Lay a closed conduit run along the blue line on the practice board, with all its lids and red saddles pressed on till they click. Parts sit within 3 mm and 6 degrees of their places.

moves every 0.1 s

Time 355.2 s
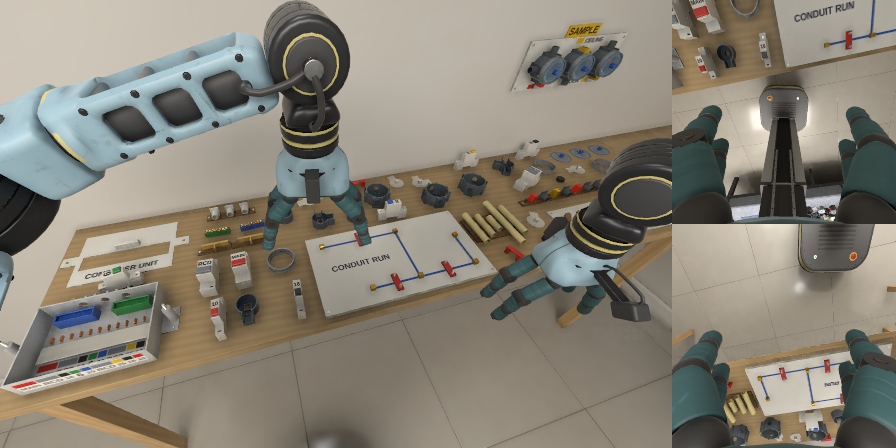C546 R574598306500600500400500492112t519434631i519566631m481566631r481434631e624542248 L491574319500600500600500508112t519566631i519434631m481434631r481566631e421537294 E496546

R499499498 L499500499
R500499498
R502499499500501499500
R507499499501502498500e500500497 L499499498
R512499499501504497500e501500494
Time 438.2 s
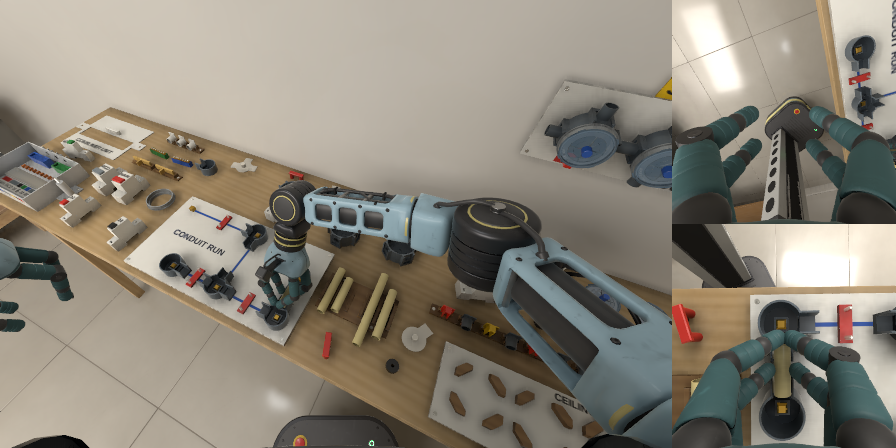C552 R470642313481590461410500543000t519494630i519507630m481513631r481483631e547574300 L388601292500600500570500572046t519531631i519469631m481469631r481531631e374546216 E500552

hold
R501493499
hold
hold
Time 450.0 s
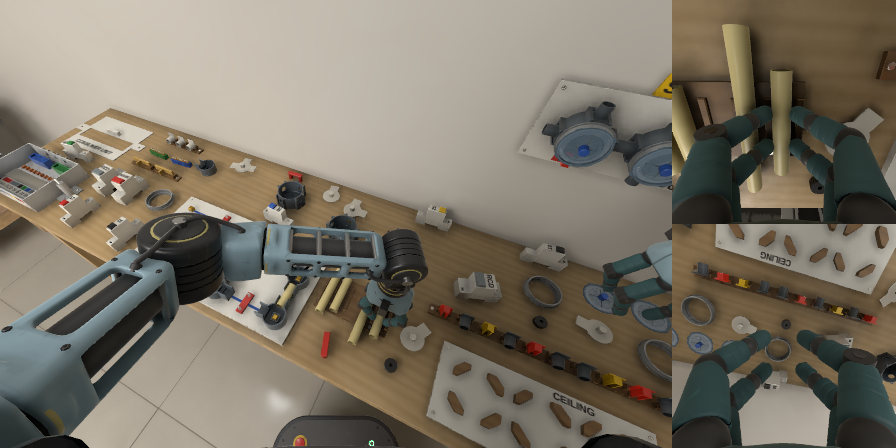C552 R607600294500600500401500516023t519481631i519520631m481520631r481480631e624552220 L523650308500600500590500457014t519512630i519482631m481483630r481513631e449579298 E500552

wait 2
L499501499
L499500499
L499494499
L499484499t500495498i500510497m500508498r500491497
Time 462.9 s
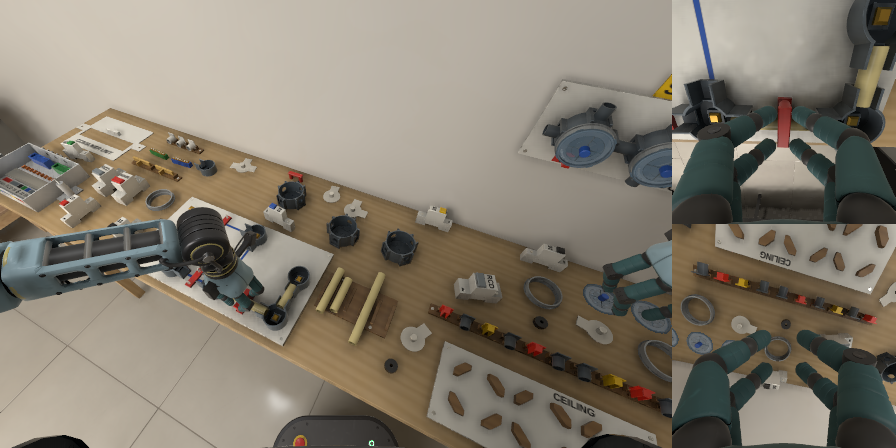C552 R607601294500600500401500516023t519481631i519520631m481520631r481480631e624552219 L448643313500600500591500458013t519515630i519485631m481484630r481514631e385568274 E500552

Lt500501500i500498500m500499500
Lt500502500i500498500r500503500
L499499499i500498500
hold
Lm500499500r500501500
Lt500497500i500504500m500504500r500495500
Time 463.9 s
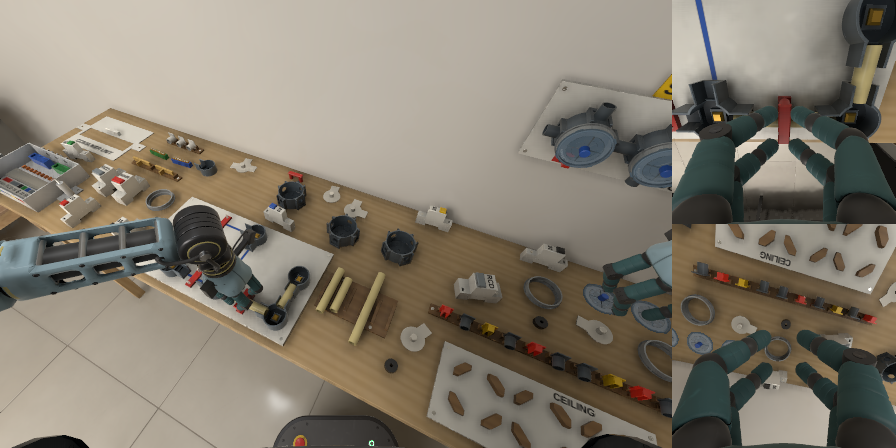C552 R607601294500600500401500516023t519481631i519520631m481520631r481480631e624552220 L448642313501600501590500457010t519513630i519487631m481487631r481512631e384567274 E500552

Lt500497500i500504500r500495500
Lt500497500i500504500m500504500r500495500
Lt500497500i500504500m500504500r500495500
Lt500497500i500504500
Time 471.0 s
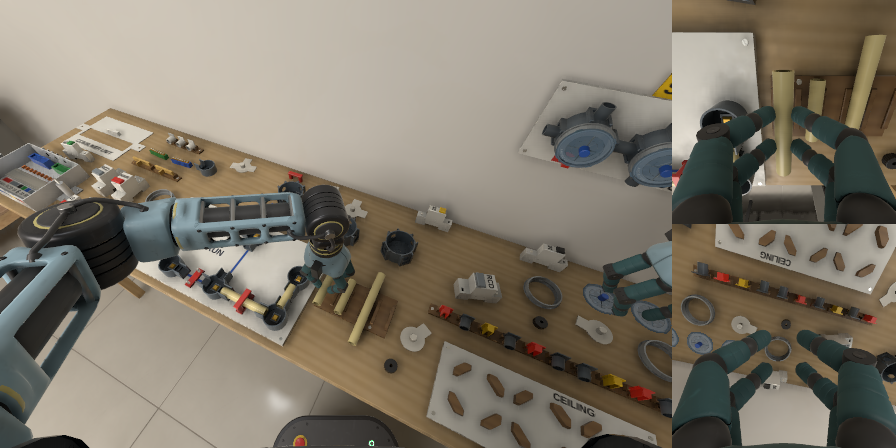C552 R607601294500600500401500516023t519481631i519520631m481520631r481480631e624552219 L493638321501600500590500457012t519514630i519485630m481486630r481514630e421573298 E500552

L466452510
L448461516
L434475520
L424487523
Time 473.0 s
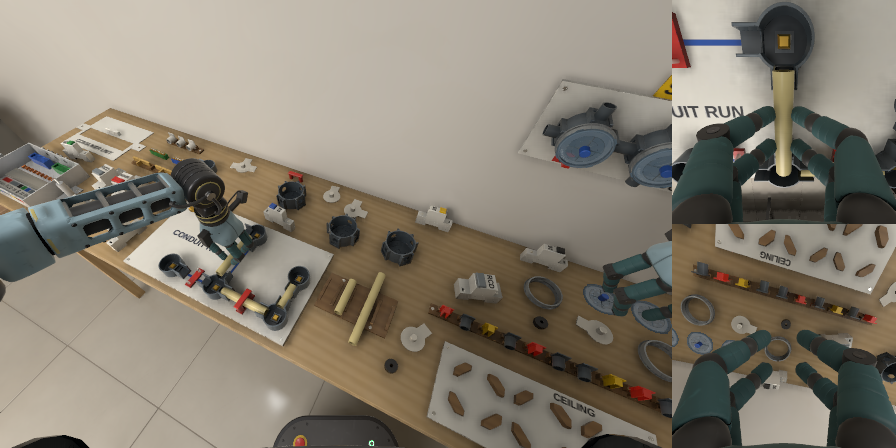C552 R607601294500600500401500516023t519481631i519520631m481520631r481480631e624552219 L439643339500600500590500457012t519514630i519485630m481486630r481514630e392568282 E500552

L500517499
L500514499
L499509499
L499505499
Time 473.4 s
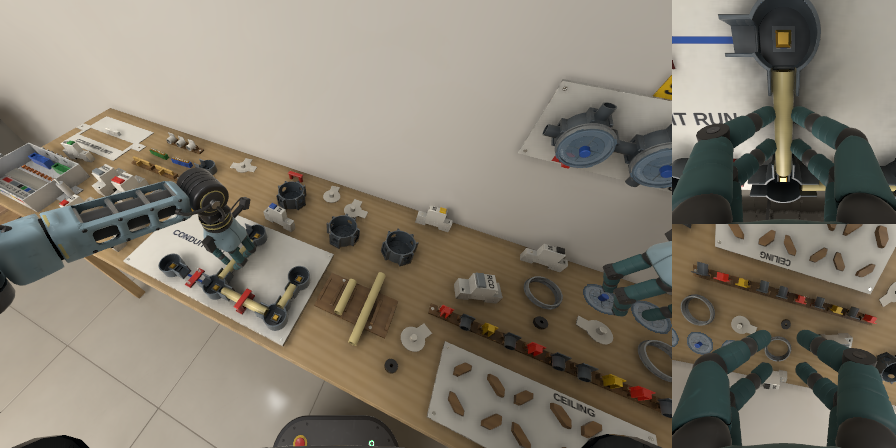C552 R607601294500600500401500516023t519481631i519520631m481520631r481480631e624552219 L439647339500600500590500457012t519514630i519485630m481486630r481514630e393570282 E500552

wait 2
L499500499t500495499i500510497m500509497r500491497
Lt500498500i500503499m500503499r500497499
Lt500501500i500499500m500499500r500501500
L499498499t500503500i500497500m500497500r500503500
L499490499i500497500m500497500e499493502
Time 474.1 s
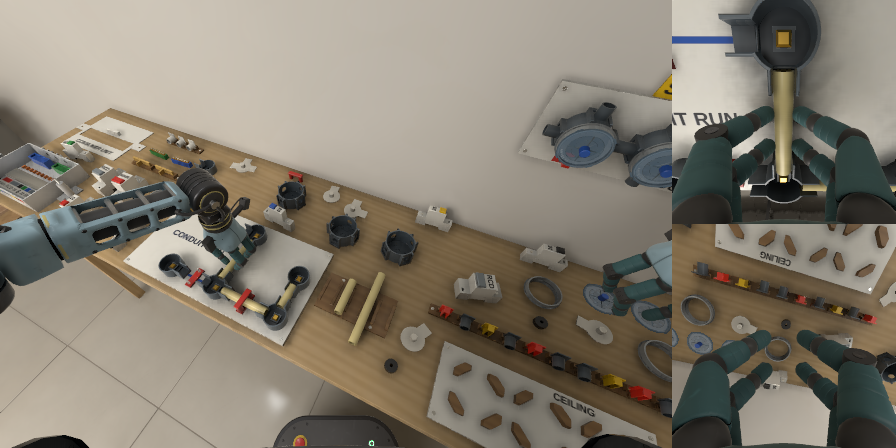C552 R607601294500600500401500516023t519481631i519520631m481520631r481480631e624552219 L439647339500600500590500457017t519516631i519483631m481483630r481516631e393570282 E500552

L500480499
L502469498t500502500r500502500
L506461497t500502500
L516456493t500502500i500499500m500499500r500502500
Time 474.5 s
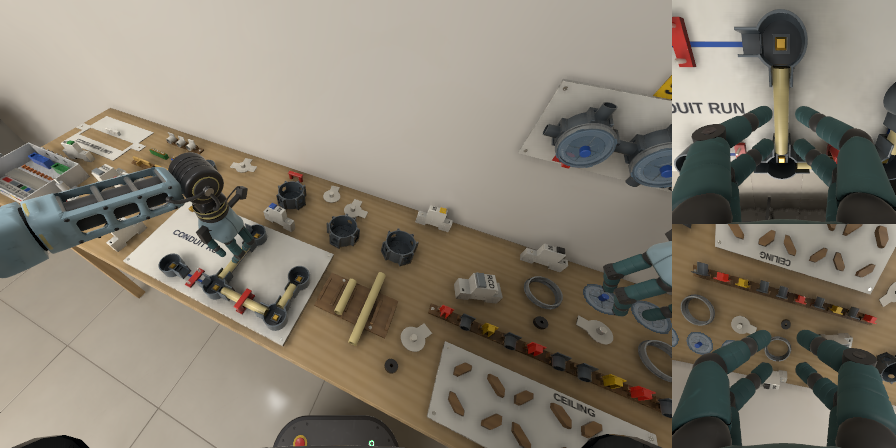C552 R607600294500600500401500516023t519481631i519520631m481520631r481480631e624552219 L439638339500600500590500457020t519518631i519481631m481482630r481518631e391566282 E500552

L530456488501500499500
L548464482508500496500
L561476477514500493500
L570488474517500492500
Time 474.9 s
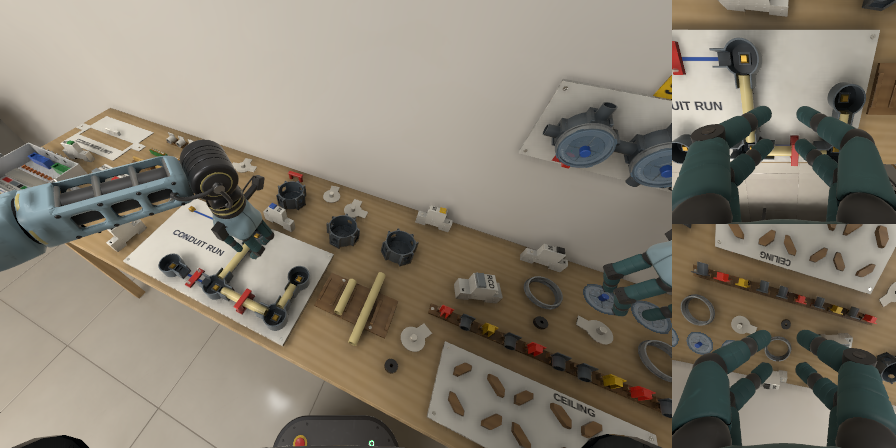C552 R607601294500600500401500516023t519481631i519520631m481520631r481480631e624552219 L456626333504599511590501457022t519519631i519481631m481481631r481519631e391563283 E500552

L574495472516500491500
L576499471515500491500
L576500471515500491500
L574502472516500491500
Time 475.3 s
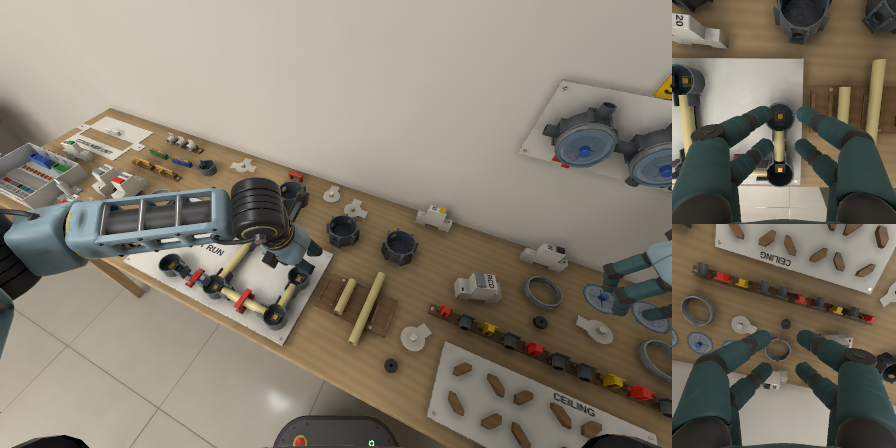C552 R607601294500600500401500516023t519481631i519520631m481520631r481480631e624552219 L482625325512595528590501457022t519519631i519481631m481481631r481519631e399567289 E500552

L569505473517500491500
L557511477513500493500
L543516483e535516511
L525514490
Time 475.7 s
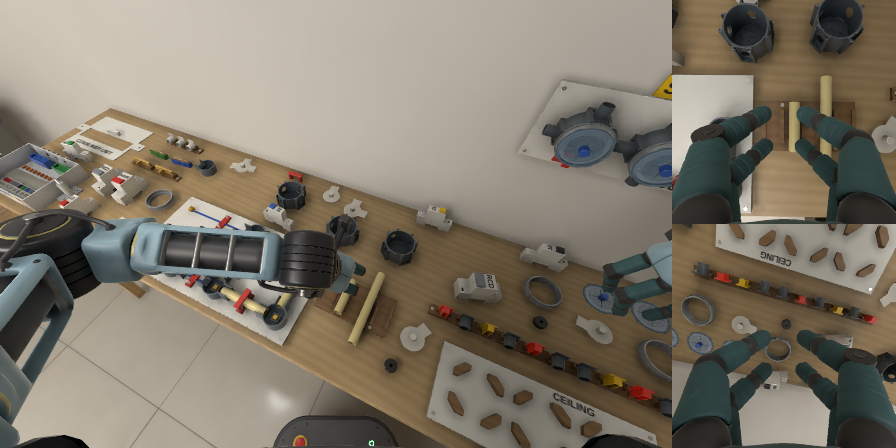C552 R607601294500600500401500516023t519481631i519520631m481520631r481480631e624552220 L500629319518589541591501458022t519519631i519481631m481481631r481519631e413574295 E500552

hold
L502503498500500499500
hold
hold
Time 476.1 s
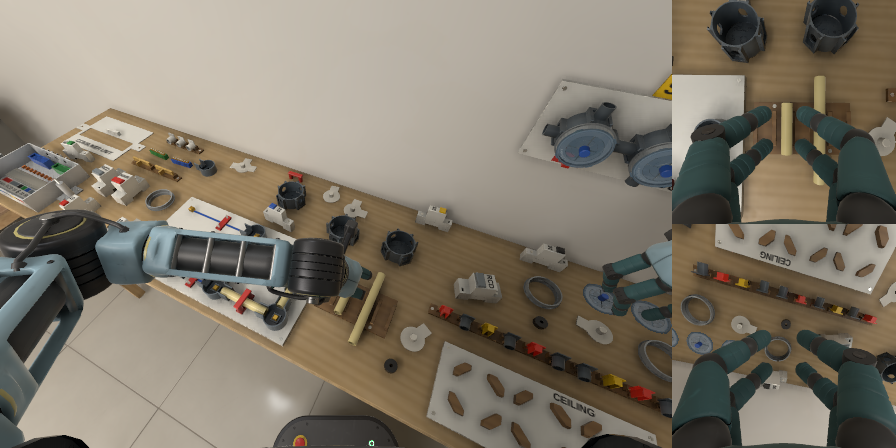C552 R607601294500600500401500516023t519481631i519520631m481520631r481480631e624552219 L502630318519589541591500458022t519519631i519481631m481481631r481519631e416575295 E500552

hold
L501515498t500499500i500502500m500502500r500498500
L502531498t500495499i500508498m500507498r500493498
L502541497t500499500i500502500m500501500r500499500
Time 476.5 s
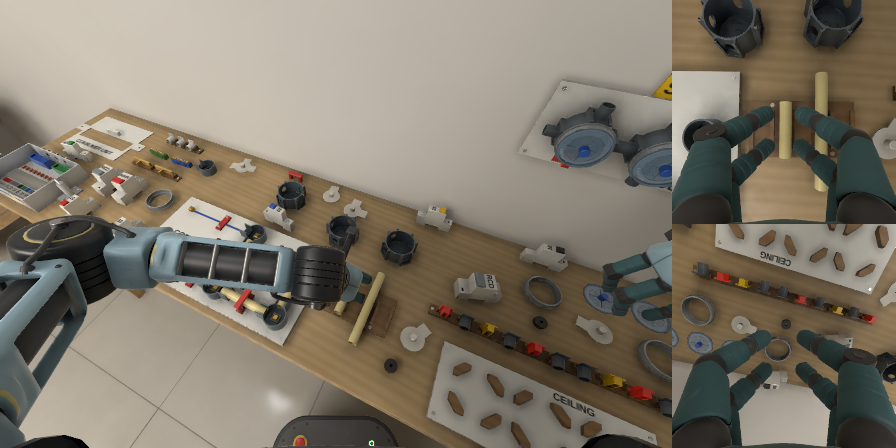C552 R607601294500600500401500516023t519481631i519520631m481520631r481480631e624552220 L503636318519589541591500458016t519517630i519484630m481484630r481516630e416577295 E500552

L501541498501500499500t500496499i500506499m500505499r500494499
L500536498t500501500i500498501m500498501r500502501
L499529498t500501501
L499517498t500502501
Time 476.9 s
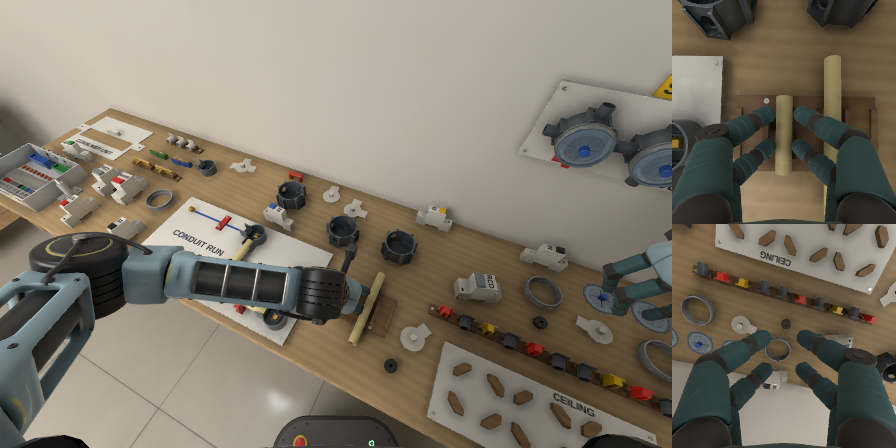C552 R607601294500600500401500516023t519481631i519520631m481520631r481480631e624552220 L503648318520589542591500458017t519517631i519484631m481484630r481516631e418582293 E500552

L499508499
Lm500498501
Li500499500
Lm500496502
hold
Lt500495500i500505500r500496500
Li500505500m500497501
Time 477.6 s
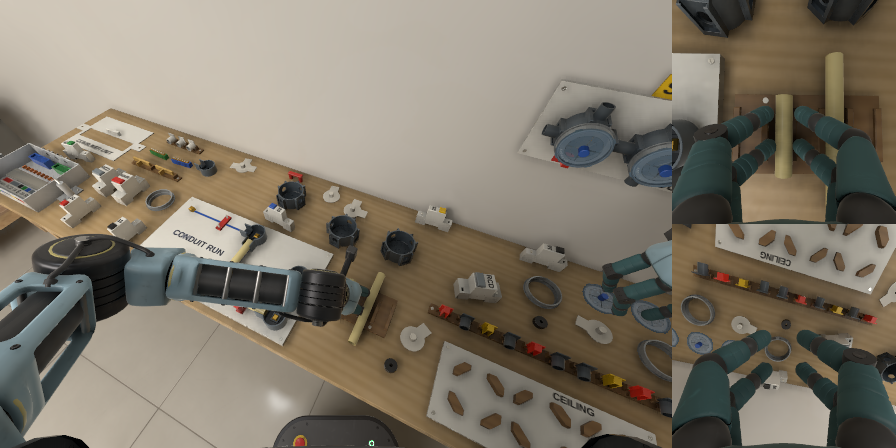C552 R607601294500600500401500516023t519481631i519520631m481520631r481480631e624552220 L503649318520589542591500458017t519516631i519483631m481485630r481517631e418583293 E500552

Lt500495500r500496500
Lt500495500i500505500r500501500
Lt500495500i500505500
Lt500495500i500505500
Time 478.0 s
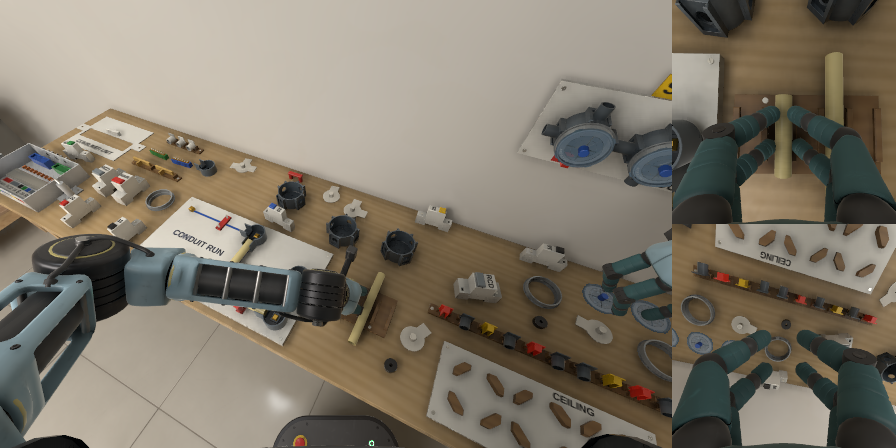C552 R607601294500600500401500516023t519481631i519520631m481520631r481480631e624552220 L503649318520589542591500458004t519510631i519490631m481485630r481516631e418583293 E500552

Lt500495500i500505500
Lt500496500i500505500
Lt500498499i500503499m500500501r500496499
Lt500498498i500504497m500502500r500494498
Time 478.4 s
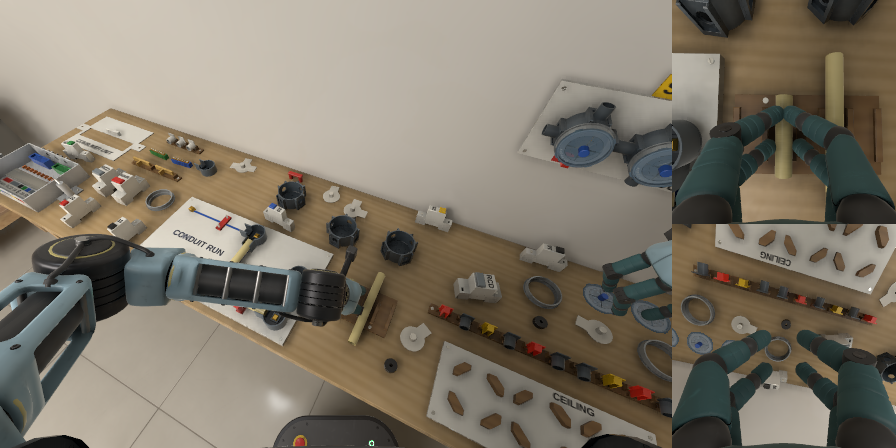C552 R607601294500600500401500516023t519481631i519520631m481520631r481480631e624552220 L503649318520589542591500458000t519506632i519493632m481485629r481516631e418583293 E500552

L498501499i500504497
L498500499
L499494499r500496499
L499485499i500503499
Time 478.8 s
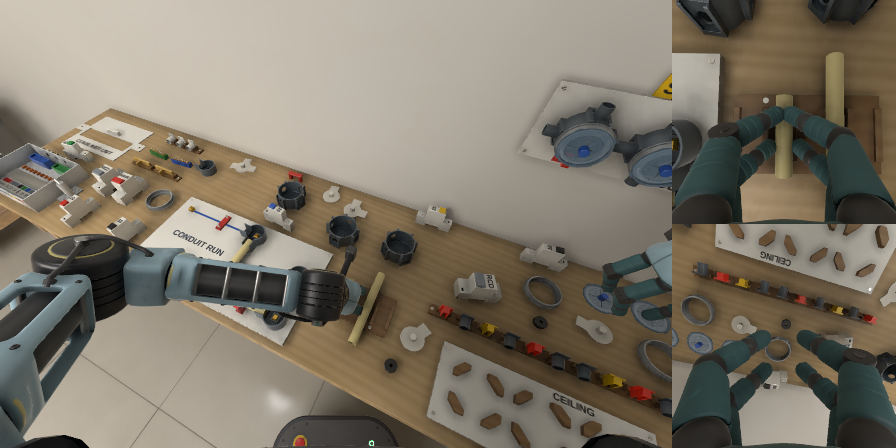C552 R607601294500600500401500516023t519481631i519520631m481520631r481480631e624552220 L503649318520589542591500458000t519506630i519493630m481485630r481516631e418583293 E500552

L498475499
L497467499
L492460500
L481454502
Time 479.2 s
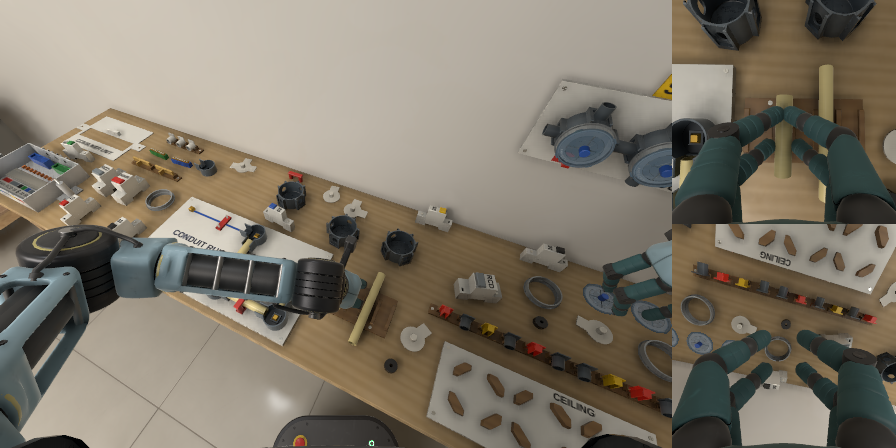C552 R607601294500600500401500516023t519481631i519520631m481520631r481480631e624552219 L503639318520589542591500458000t519506630i519493630m481484630r481515631e416579294 E500552

L470456503500494500500
L461465504500482500500
L450477505500470501500
L439487506499461501500
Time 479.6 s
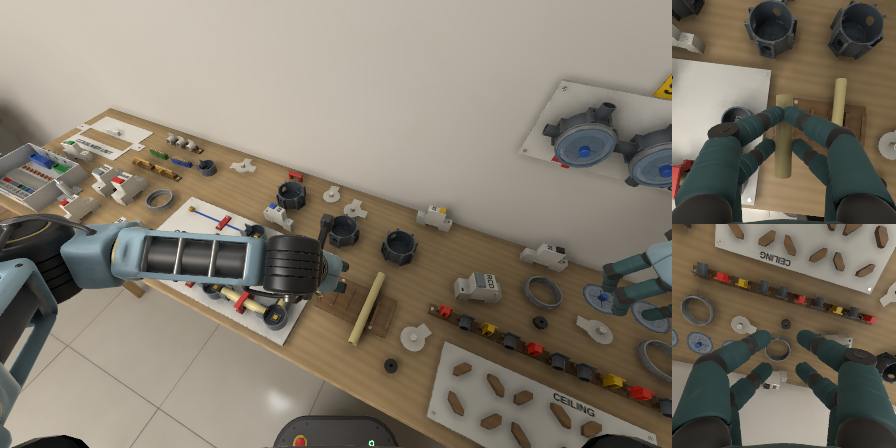C552 R607601294500600500401500516023t519481631i519520631m481520631r481480631e624552220 L491626319513589544596499472000t519506630i519493630m481484630r481515631e407573292 E500552

L430494508499457501500
L424498509500456500500
L420499510500457501500
L419500510500458501500
